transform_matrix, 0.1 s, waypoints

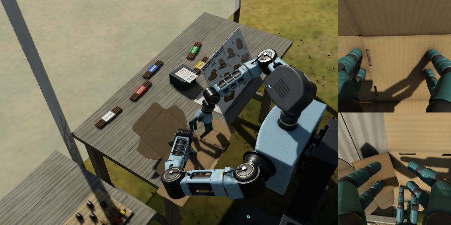R 479 -107 58, 10 35 -93, -99 0 -10, 40, tips 19 -28 131, 19 28 131, -19 28 131, -19 -27 131. L 444 70 15, 0 0 -100, 0 -100 0, 100, tips 19 58 131, 19 -58 131, -19 -59 131, -19 59 131. Base. Camera -124 867 1495, 42 -52 -75, -81 -58 -6
right matrix: 0.038 -0.995 0.096 0.479 -0.937 -0.002 0.349 -0.107 -0.347 -0.103 -0.932 0.058; gripper: 0.040; thumb: 0.019 -0.028 0.131; index: 0.019 0.028 0.131; middle: -0.019 0.028 0.131; ring: -0.019 -0.027 0.131
left matrix: 1.000 -0.004 0.004 0.444 -0.004 -1.000 0.000 0.070 0.004 0.000 -1.000 0.015; gripper: 0.100; thumb: 0.019 0.058 0.131; index: 0.019 -0.058 0.131; middle: -0.019 -0.059 0.131; ring: -0.019 0.059 0.131
base: 0.000 0.000 0.000

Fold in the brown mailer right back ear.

right matrix: 0.042 -0.995 0.095 0.482 -0.927 -0.003 0.375 -0.101 -0.372 -0.104 -0.922 0.053; gripper: 0.039; index: 0.019 0.027 0.132; middle: -0.019 0.029 0.132; ring: -0.019 -0.028 0.131
left matrix: 1.000 -0.020 0.012 0.443 -0.020 -1.000 0.001 0.070 0.012 -0.001 -1.000 0.005; gripper: 0.097; thumb: 0.018 0.057 0.131; index: 0.019 -0.056 0.132; middle: -0.019 -0.052 0.132; ring: -0.019 0.056 0.132
